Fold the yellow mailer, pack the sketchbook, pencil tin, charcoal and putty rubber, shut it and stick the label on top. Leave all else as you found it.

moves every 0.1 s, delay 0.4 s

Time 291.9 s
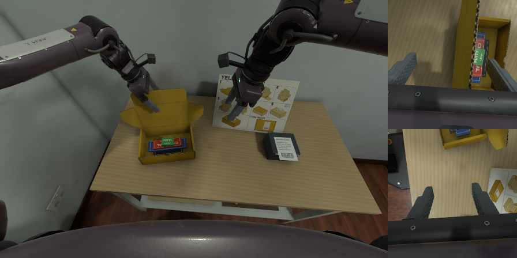C554 R529597337474597500500500600060e605524288 L464617368542591506514500401110e403541296 E500554

L503514481
L503517482
L503521484
L503525487
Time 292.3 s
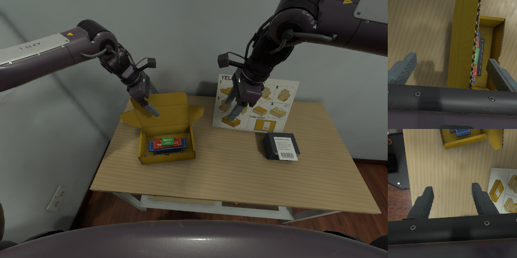C554 R529597337474597500500500600060e605524289 L465618363541591506515500401110e400542294 E500554

R498507508500499501481 L503527489
R494518520499498502500 L503523492
R491525527499497502500 L502518493
R490527529500496503500 L501515495
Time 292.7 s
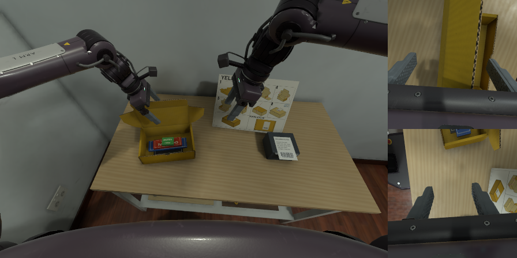C554 R529597338474597500500500600060e605524290 L465621357540591506515500401110e396544292 E500554

R490527529500496503500 L500504499
R491527529500497503500 L497488503
R491527529500497503500 L486477505
R491527528500497503500 L472474502
